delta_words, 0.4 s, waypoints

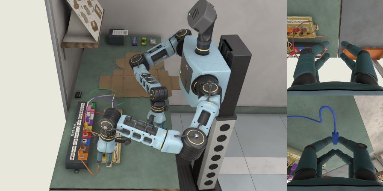R 95 1102 1032, -3 97 -22, 79 -11 -60, 9, tips 19 -12 130, 19 13 130, -19 6 128, -19 -5 129. L -124 991 786, -15 99 0, 2 1 -100, 27, tips 19 22 131, 19 -22 131, -19 -22 131, -19 22 131. Base. Camera 1173, 2 64 77, 100 -4 0

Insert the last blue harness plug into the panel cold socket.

R left 32 up 27 away 10 tipnear 16 cw 30 tipright 15 close 9t500519490i500470482m500477485r500524484 L right 0i500500500m500500500r500500500 B500500500
